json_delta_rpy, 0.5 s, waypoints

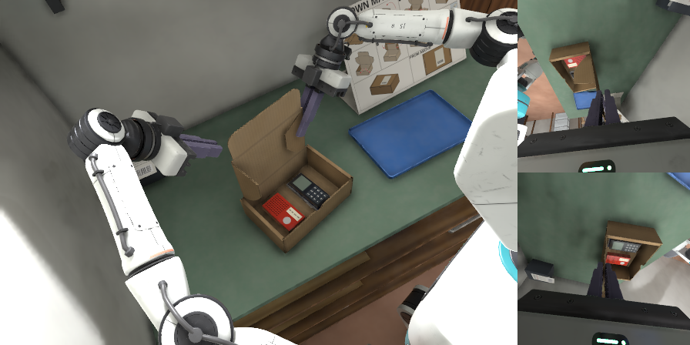R 576 -72 166, 1 57 -82, -100 2 1, 6. L 600 147 285, 6 -63 -78, 99 -3 10, 7. Base. Camera 146 326 833, 50 -30 -81, -67 -72 -15

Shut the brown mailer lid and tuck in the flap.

{"right": {"position": {"x": 0.5, "y": -0.4, "z": -0.8}, "rotation": {"roll": -0.1, "pitch": -0.4, "yaw": -0.1}, "grip": 0.00}, "left": {"position": {"x": 5.9, "y": -103.2, "z": 19.3}, "rotation": {"roll": -3.0, "pitch": -5.3, "yaw": -0.1}, "grip": 0.00}, "base": {"forward": 0.0, "left": -0.1, "turn_left": 0.0}}
